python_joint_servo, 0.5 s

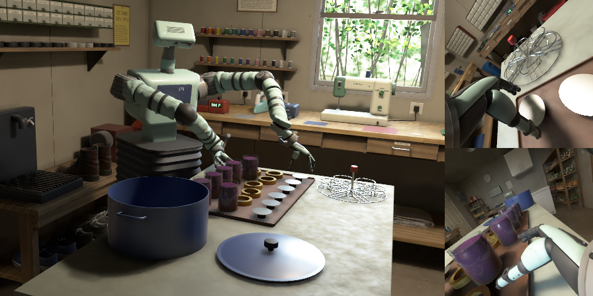R joints 90 -8 -112 82 110 -163 -63, 440 71 46, 92 19 -34, 20 -98 0, 81, tips 13 -8 104, 20 87 105, 6 87 105. L joints 104 40 -125 68 -117 64 -91, 654 272 58, -1 0 -100, -67 -74 0, 78, tips 13 6 105, 20 -83 106, 5 -85 105. Torso joints 240. Base. Camera 1898 -1202 571, -75 63 -23, 63 77 5
right.servo_j([1.577, -0.141, -1.946, 1.437, 1.921, -2.849, -1.108])
right.gripper.move(0.081)
right.move_thumb(0.013, -0.008, 0.104)
right.move_index(0.020, 0.087, 0.105)
right.move_middle(0.006, 0.087, 0.105)
left.servo_j([1.813, 0.705, -2.190, 1.183, -2.045, 1.125, -1.583])
left.gripper.move(0.078)
left.move_thumb(0.013, 0.006, 0.105)
left.move_index(0.020, -0.083, 0.106)
left.move_middle(0.005, -0.085, 0.105)
torso.move(0.240)
base.move(0.000, 0.000, 0.000)

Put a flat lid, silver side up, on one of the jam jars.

right.servo_j([1.574, -0.138, -1.944, 1.439, 1.913, -2.847, -1.113])
right.move_middle(0.006, 0.088, 0.105)
left.servo_j([1.802, 0.702, -2.191, 1.178, -2.052, 1.118, -1.571])
left.move_index(0.020, -0.084, 0.106)
left.move_middle(0.006, -0.084, 0.106)
